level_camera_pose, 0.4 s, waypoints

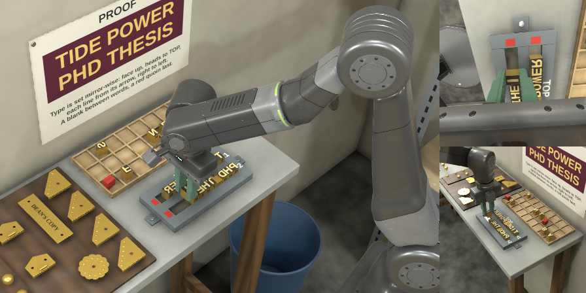R 22 1090 941, 0 100 0, -70 0 71, 20. Camera 1149, 6 71 70, 100 -8 0
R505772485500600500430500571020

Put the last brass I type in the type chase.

R505776485500600501430500571000
